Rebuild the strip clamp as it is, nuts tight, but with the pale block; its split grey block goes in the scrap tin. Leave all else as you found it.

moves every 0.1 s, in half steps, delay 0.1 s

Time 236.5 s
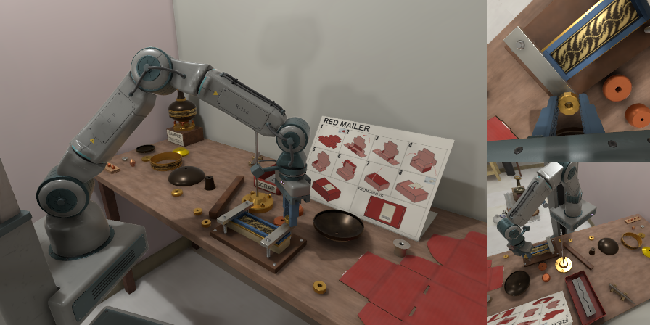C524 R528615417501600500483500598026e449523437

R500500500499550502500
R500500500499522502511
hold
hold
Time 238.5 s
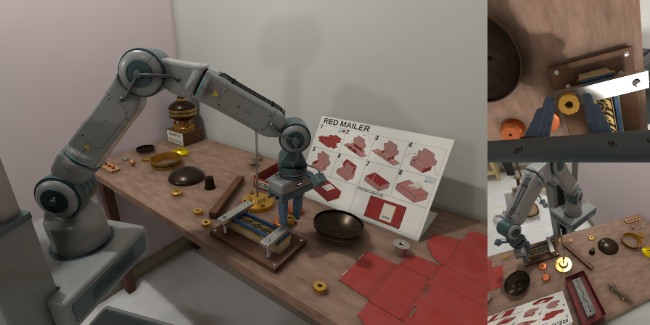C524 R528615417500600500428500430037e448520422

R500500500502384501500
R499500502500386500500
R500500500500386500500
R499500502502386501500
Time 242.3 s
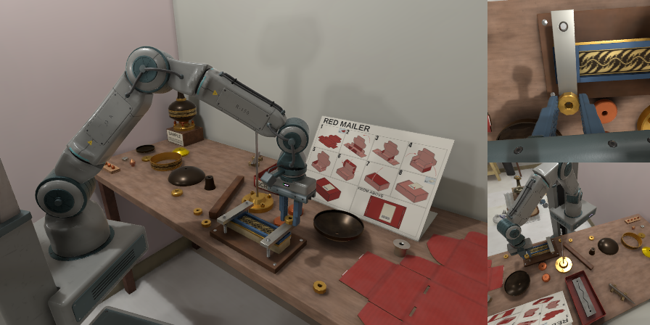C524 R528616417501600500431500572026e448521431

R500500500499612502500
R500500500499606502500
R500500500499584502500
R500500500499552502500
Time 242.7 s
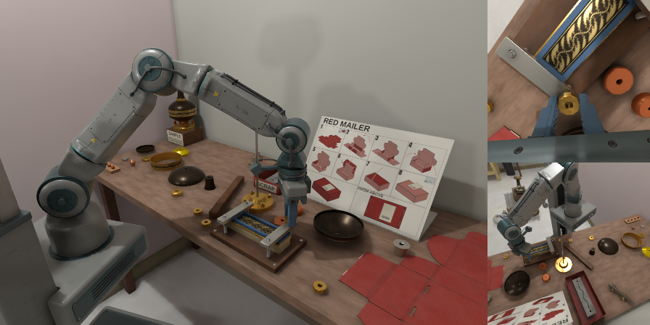C524 R528616417501600500490500600026e449523438

R500500500499524502511
hold
hold
R498500499
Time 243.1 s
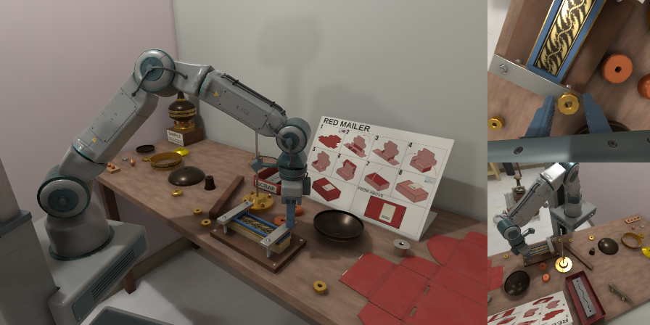C524 R528616417500600500515500599037e450524440

R498500499500476500500e498494487
R498500499500432500500
R500500500500398500500
R500500500502386501500
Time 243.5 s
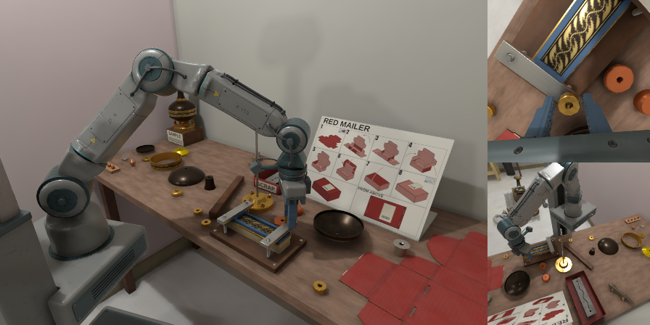C524 R528616417500600500486500599037e449523438

R500500500502386501500
R498500499502386501500
R499498502500386500500
R500498500500384500500e496492463
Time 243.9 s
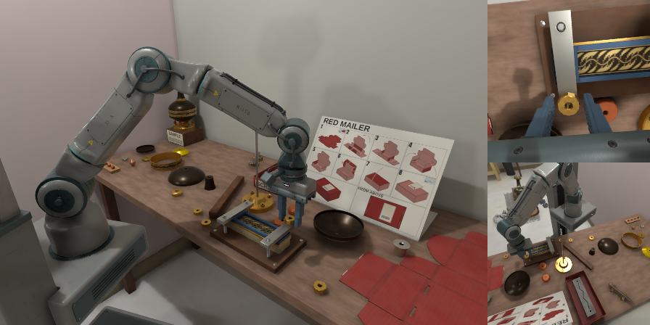C524 R528616417500600500419500559037e449522432

R500500500502384501500
R501500498502386501500
R500500500502386501500
R500500500502386501500
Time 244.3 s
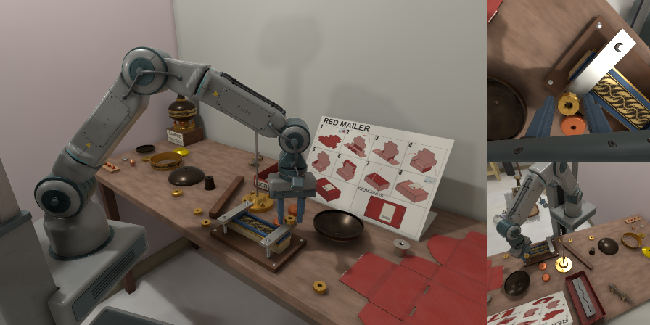C524 R528616417500600500401500483037e448521426

R500500500502384501500
R500500500500384500500
R500498500500384500500
R499500502502386501500e498502464
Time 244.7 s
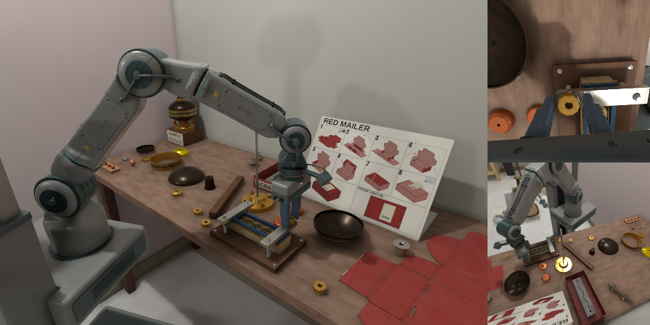C524 R528616417500600500444500417037e448520420

R500500500502386501500
R498500499502386501500
R499500502502386501500
R499500502502386501500
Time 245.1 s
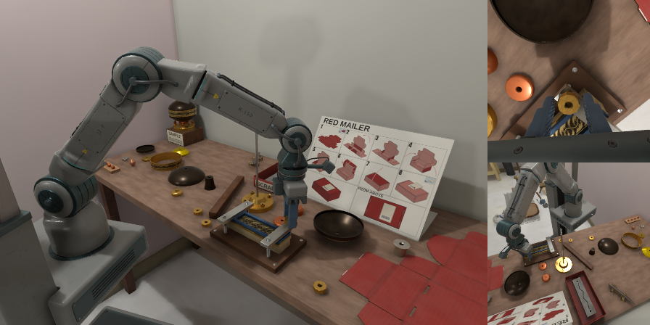C524 R528615417500600500520500402037e448521414

R501500498500384500500
R498500499500384500500e497506466
R500500500500408500500
R500500500502452501500
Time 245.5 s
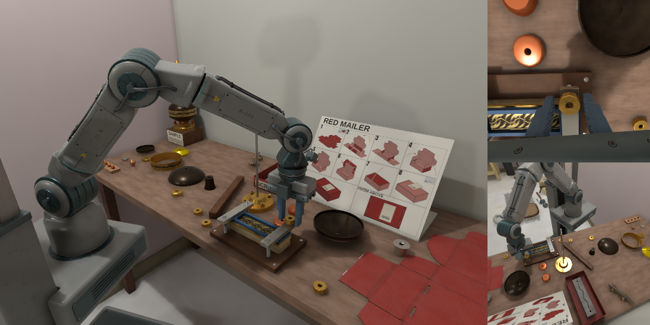C524 R528616417500600500578500438037e448522408

hold
hold
hold
R500500500500500500462
hold
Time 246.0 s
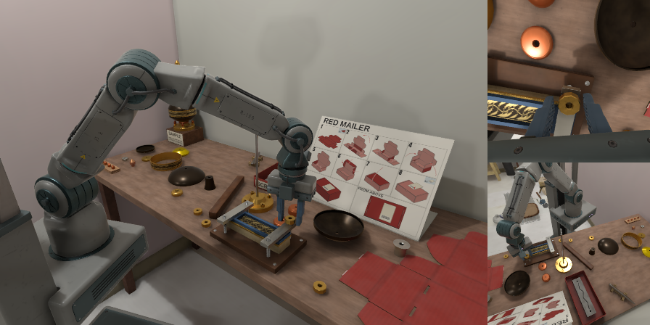C524 R528616417500600500590500456037e448522406

hold
hold
R498500499500524500500
R498500499498566499500
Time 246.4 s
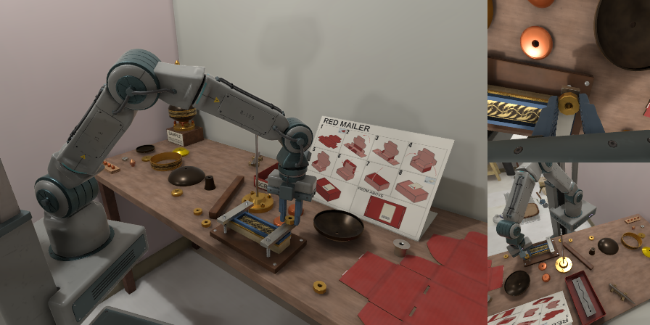C524 R528616417500600500590500456026e448522406

R498500499498600499500
R498500499498614499500
R498500499498616499500
R498500499498616499500
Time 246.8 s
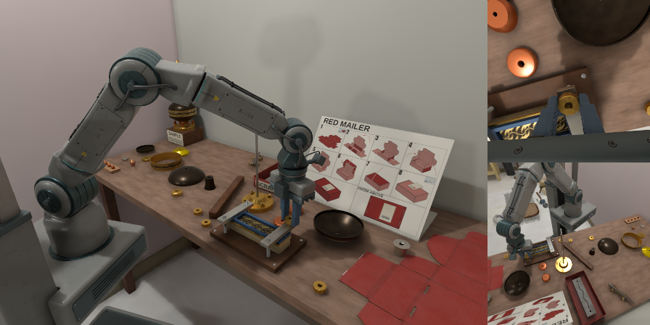C524 R528616417500600501551500414026e447521410

R498500499498614501500e503496528
R498500499498614501500
R498500499498616501500
R498500501498616501500
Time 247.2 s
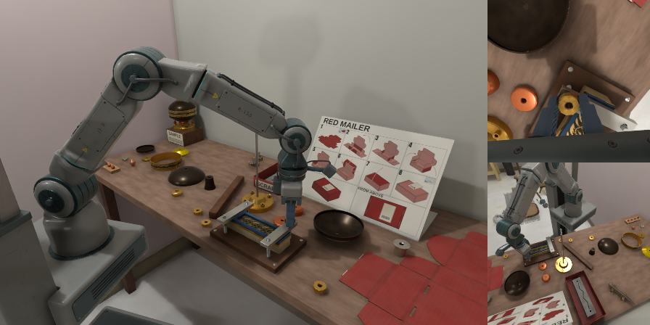C524 R528616417500600501485501401026e448520416

R498500501498614501500
R498500501497614503500e504504528
R498500499497614503500
R498500499497614503500
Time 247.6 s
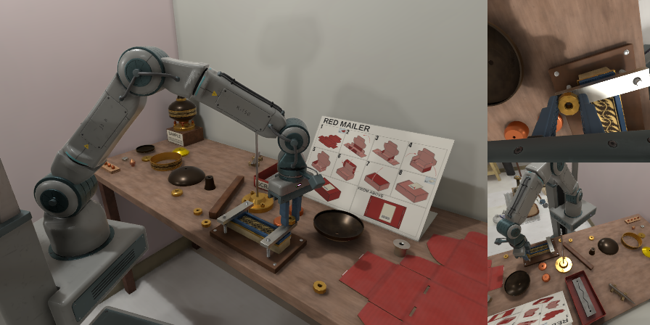C524 R528616417501600501419501442026e448520422

R500500500499614504500
R499500502499614504500
R499500502499614504500
R499500502499614504500
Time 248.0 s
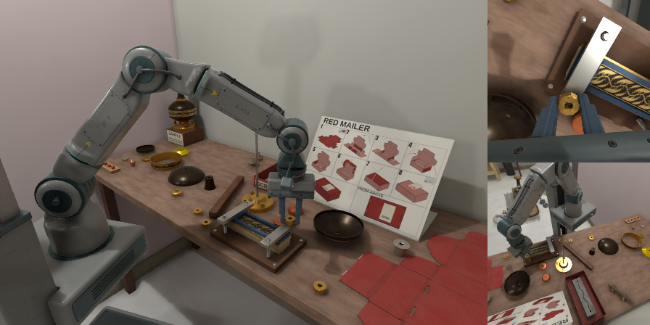C524 R528616417501600500401501517026e448521429

R499500502499590502500e505508518
R500500500499548502500
hold
hold
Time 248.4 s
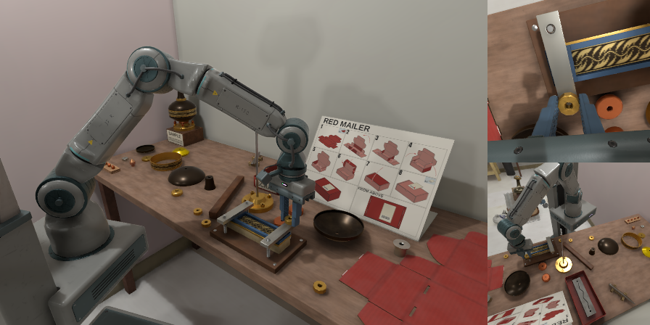C524 R528616417501600500435501576026e448522433

hold
R500500500501500502513
hold
R500500500
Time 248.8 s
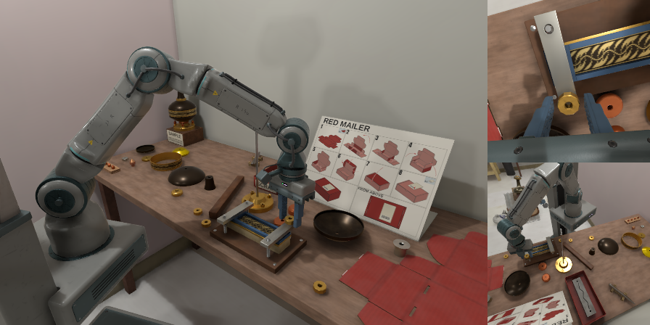C524 R528616417500600500436500577039e449522433

hold
R498490499500498500500
R498470499500496500500
R503458488500472500503
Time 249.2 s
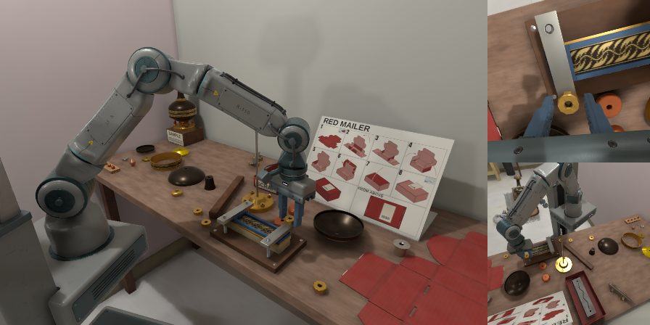C524 R528615417500600500436500577039e449522433

R509460467500432500500
R515474446500402500500
R516486436500390500500
R517496432502388501500
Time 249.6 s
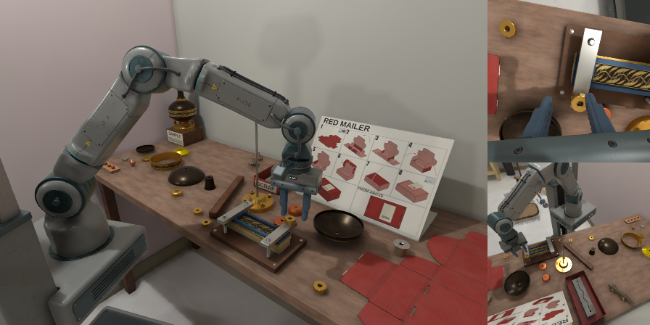C524 R530608409500600500407500538042e448521427

R518500430502388501500
R518500430502390501500
R519500433501390498500
R517506432500388500500
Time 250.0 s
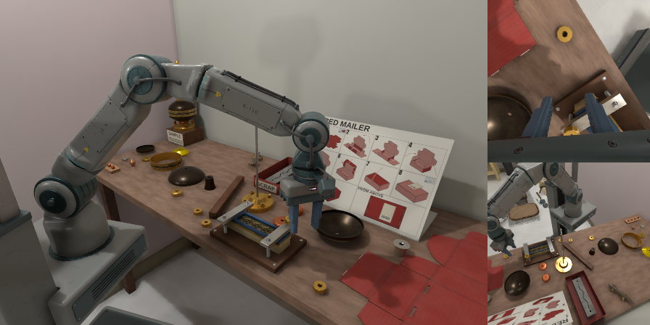C524 R534607396500600500407500462042e451524416

R517510432502388501500e514528435
R516520436502388501500
R517530440502390499500
R513544454500390500500
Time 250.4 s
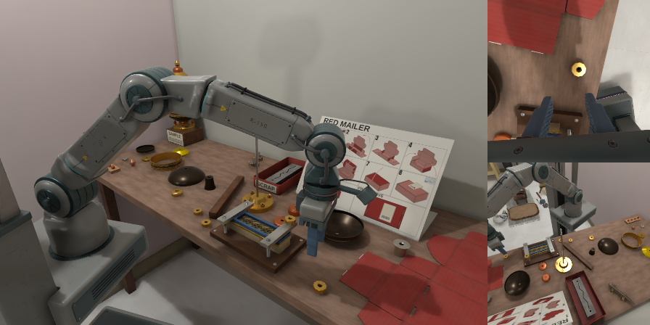C524 R537610382500600500460500408042e454529404

R509556467500392500500
R503558482500416500500
R502546494501456498500
R500530500
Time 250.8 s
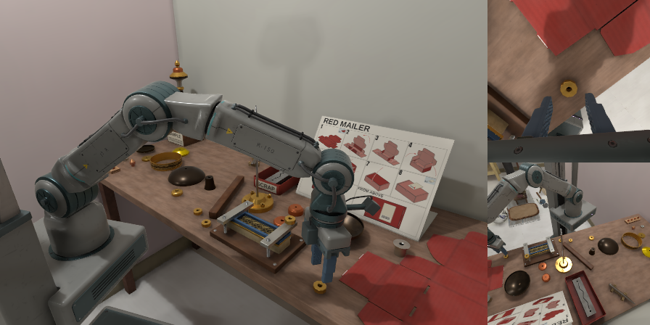C524 R539621376500600500524500403042e457536396

R499514502500498500500
hold
hold
R500518500
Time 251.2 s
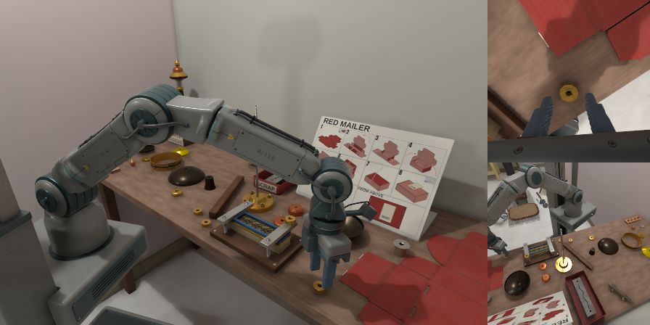C524 R539624376500600500526500403042e458537395

R500538500
R500544500
R500532500
R500518500
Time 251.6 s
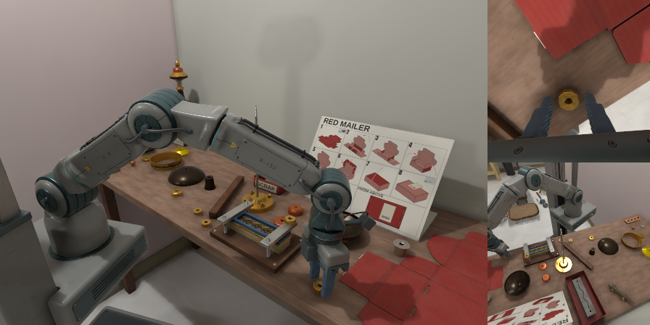C524 R539630376500600500526500403042e459539395

hold
R499502502
R500500500500500500460
R500500500500500500460
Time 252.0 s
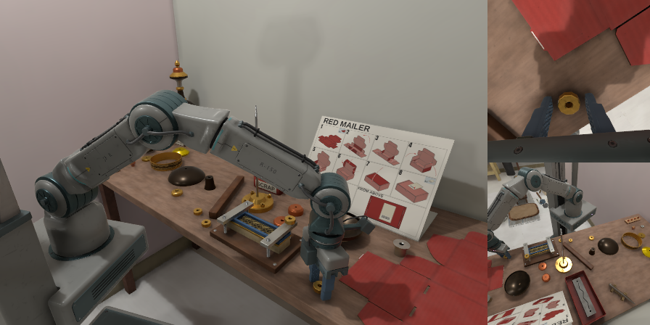C524 R539632376500600500526500403042e460540395

R500500500500500500473
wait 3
R500480500
R500458500
R500436500500496500500
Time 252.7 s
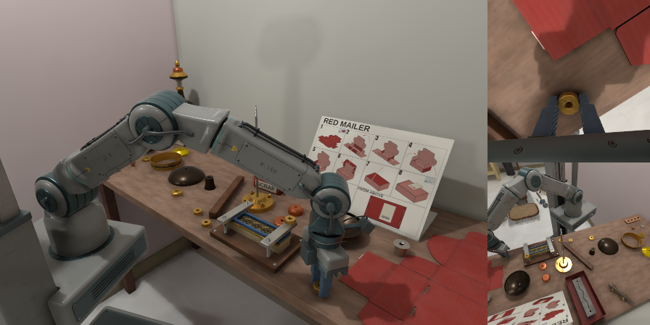C524 R539631376500600500526500403026e460540395

R499430502500484500500
R497430503500450500500e478476490
R492438506500416500500
R485446510502396501500
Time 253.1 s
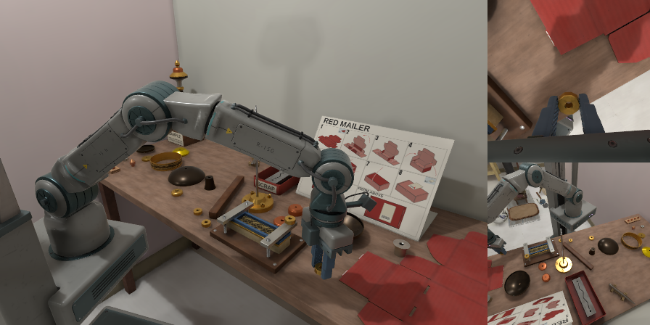C524 R539619376500600500533500406026e456535395

R478454519502392501500
R471460527502390501500
R466468532500390500500
R463478535500392500500
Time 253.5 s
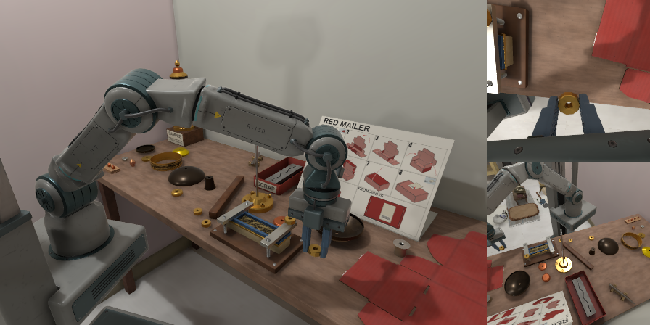C524 R535608380500600500591500459026e450529392

R459484536502392501500
R459492536502392501500e459474484
R458496538502390501500e459478482
R458498538502392501500
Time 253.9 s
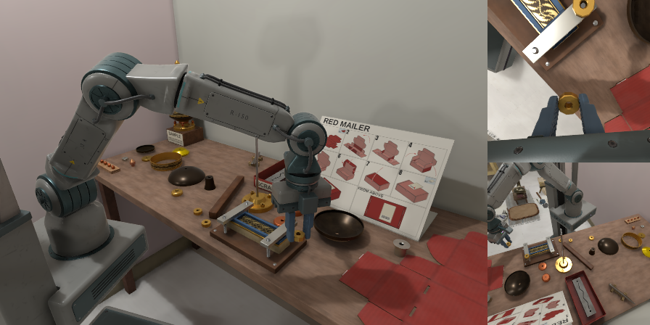C524 R527605387500600500595500533026e442523391

R458498538502392501500
R458498538502392501500
R458498538502394501500
R464498533502408501500
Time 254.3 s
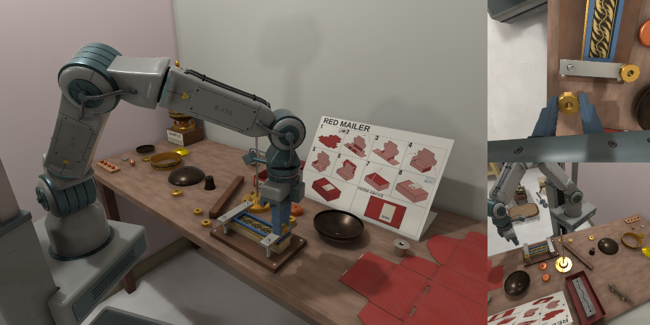C524 R518605394500600500546500589026e435518388

R472500525500430500500e479498478
R486500513500460500500
hold
hold
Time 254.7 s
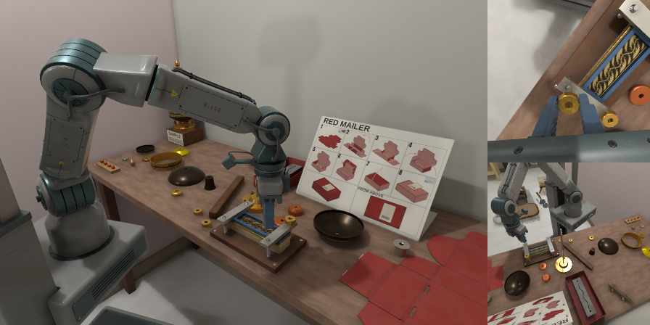C524 R512605400500600500497500600026e430517385

hold
hold
R499516502
R501532502
R502542501
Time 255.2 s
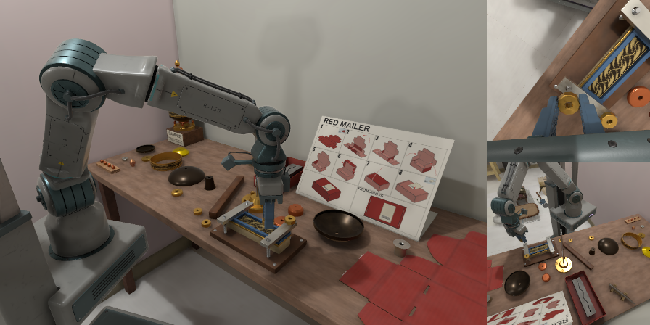C524 R512605400500600500497500600026e431517384

R501540498
R498532499
R500520500
R500510500
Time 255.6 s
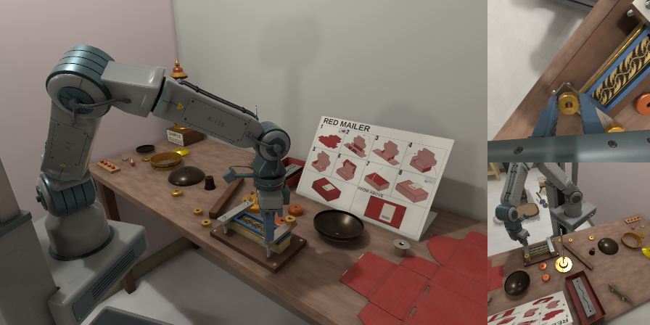C524 R513613400500600500497500600026e433520383

hold
hold
R499502502
hold
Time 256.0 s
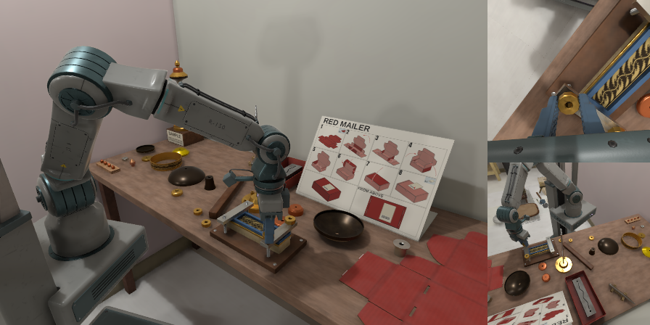C524 R513615399500600500497500600026e434520383

hold
R499502502500544500500
R499502502500590500500
R499502502500618500500
R499502502500620500500
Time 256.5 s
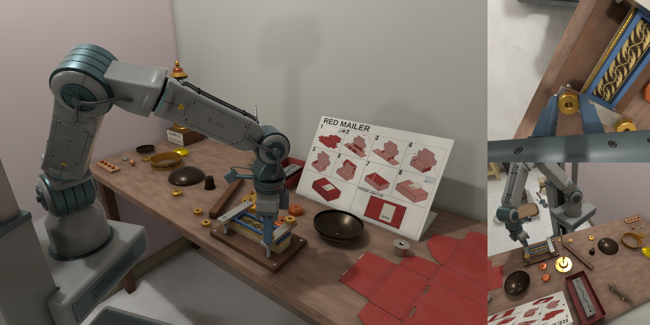C524 R513615399500600500525500597026e434519386

R499502502500620500500e503488532
R499502502500618500500
R499502502498620499500
R499502502498620499500
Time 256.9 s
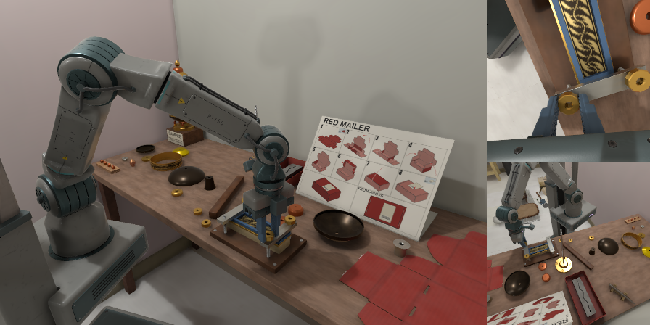C524 R513615399500600500588500547026e434516393

R499502502498620499500
R499502502498618499500
R499502502498618501500e505494526
R499502502498618501500
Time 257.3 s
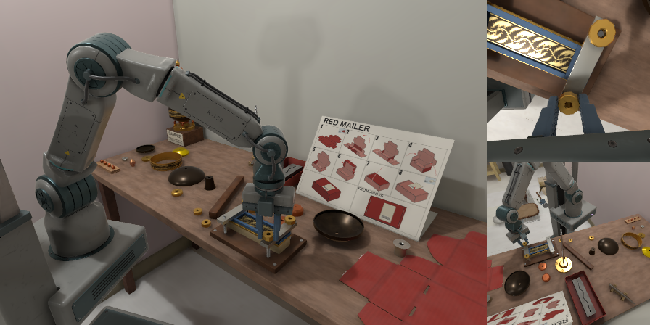C524 R513615399500600501594500467026e435514400

R499502502498620501500
R499502502499620502500
R499502502499618502500
R499502502498618501500
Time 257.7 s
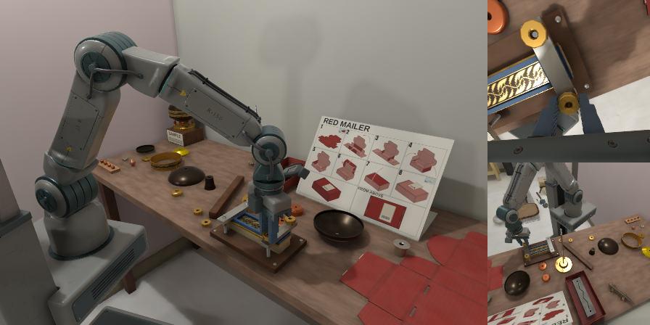C524 R513615399501600501539500408026e436513406

R499502502499618502500
R499502502499620502500e506500524
R499500502499620502500
R499500502499620502500
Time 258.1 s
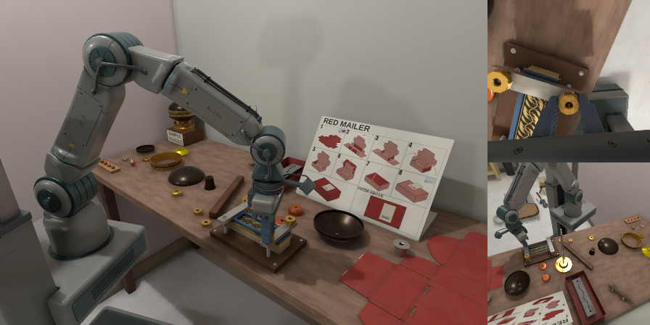C524 R513615399501600500459501409026e437513412

R499500502499618502500
R499500502499618502500
R499500502499618502500e508504523
R499500502499620502500
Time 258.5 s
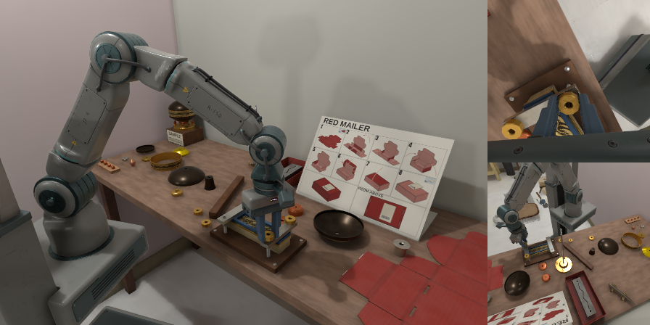C524 R513615399501600500409501459026e438513417

R499500502499620502500
R499500502499620502500
R499500502499618502500
R499500502499618502500
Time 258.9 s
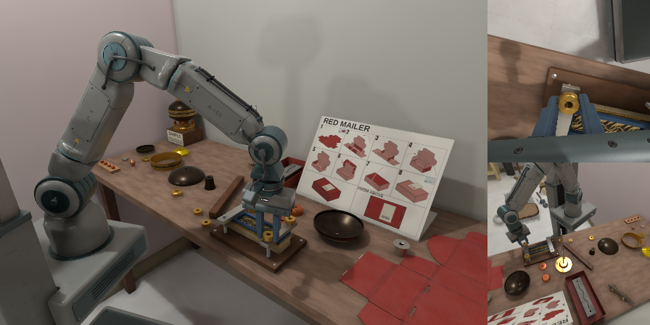C524 R513615399501600500413501549026e439513423

R499500502499618502500e509508526
R499500502499618502500
R499500502499614502500
R499500502499602502500
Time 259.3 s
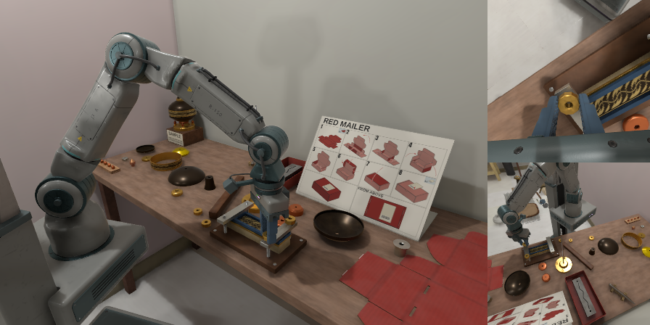C524 R513615399501600500476500597026e440515429

R499500502501570502500
R499500502499538502511
hold
hold
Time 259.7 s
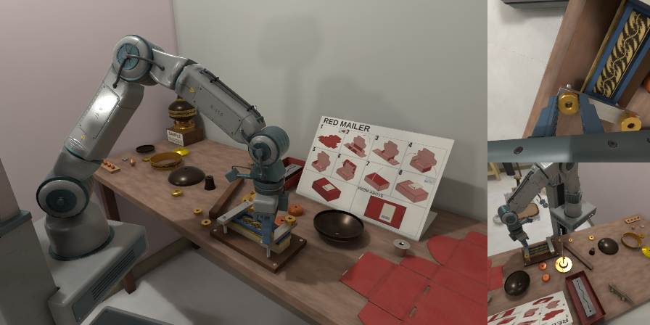C524 R513615399501600500526500597026e442516433

R499500498502500501500
R499500498502492501500
R498500499500456500500
R500500500500418500500
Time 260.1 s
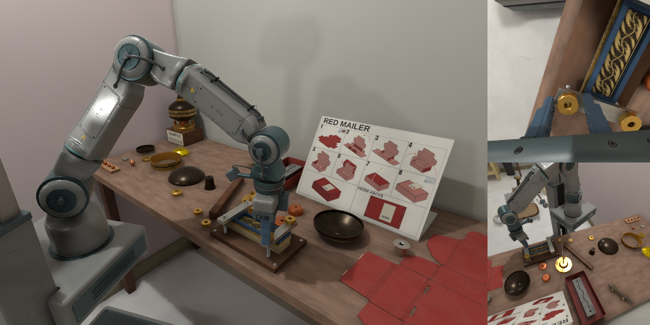C524 R513615400500600500529500596037e442516433

R500500500502394501500
R501500498502390501500
R500500500500388500500
R500500500501388498500
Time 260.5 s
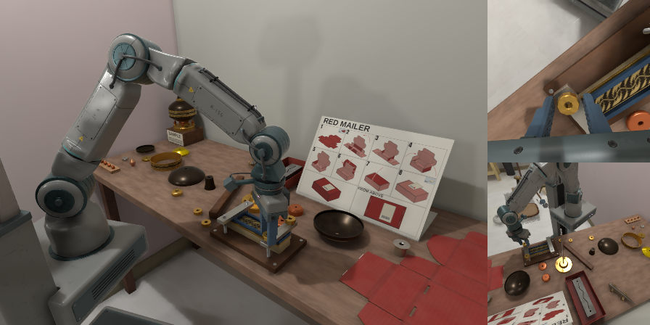C524 R513615400500600500473500596037e441515428

R500500500502388499500
R500500500502390501500
R500500500500390500500
R500500500500390500500
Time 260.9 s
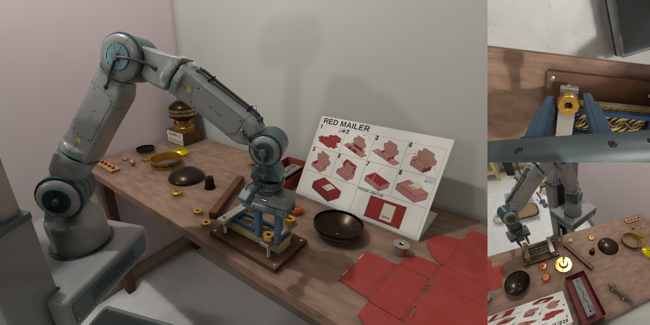C524 R513615400500600500409500542037e439514423

R498500499502388501500e492496469
R500498500502388501500
R500498500500390500500
R500500500500390500500
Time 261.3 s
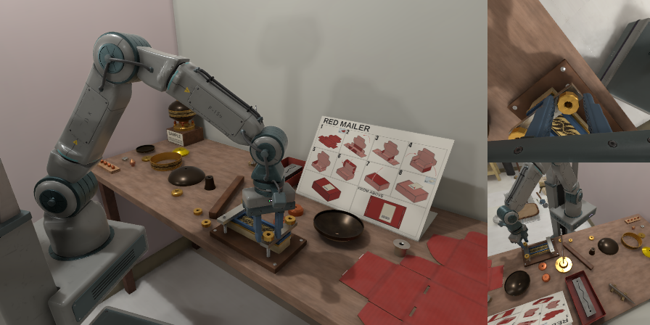C524 R512615399500600500406500466037e438513418

R499500502500388500500
R500500500502388501500
R500500500502390501500e495500467
R500500500502390501500
